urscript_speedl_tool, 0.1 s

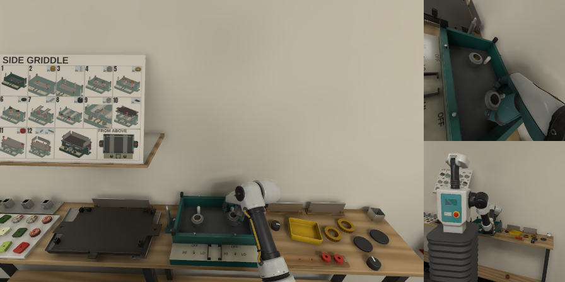R 86 615 500, 1 100 0, -69 1 73, 39, tips 15 20 124, 23 74 125, 6 73 125, -10 43 56, -22 41 51. Base. Head -13 28. Camera 680, 0 49 87, 100 0 0

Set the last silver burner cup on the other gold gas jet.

speedl(in_tool([0.006, -0.004, 0.021, 0.00, 0.00, 0.00]), a=5)
rq_move(193)
set_thumb([0.000, 0.000, 0.000])
set_index([0.000, 0.000, 0.000])
set_middle([0.000, 0.000, 0.000])
set_ring([0.000, 0.000, 0.000])
set_little([0.000, 0.000, 0.000])
set_base([0.000, 0.000, 0.00])
set_head([0.00, 0.00])
